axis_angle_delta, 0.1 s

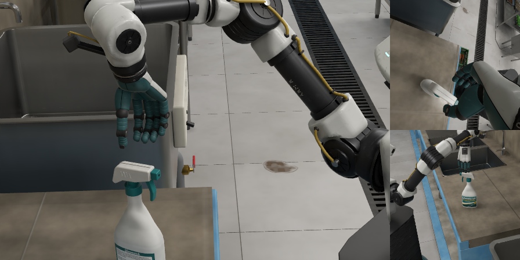R 446 -435 321, 31 14 -94, -86 -39 -34, 54, tips 15 13 124, 21 81 125, 4 81 125, -12 82 122, -28 84 109. Camera 1082 405 907, -60 -64 -48, -71 70 -4

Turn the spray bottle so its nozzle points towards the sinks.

position: 0.2 -0.1 -1.2; gripper: 5.4; thumb: 0.0 0.0 0.0; index: 0.0 0.1 0.0; middle: 0.0 0.0 0.0; ring: 0.0 0.0 0.0; little: 0.0 0.1 0.0
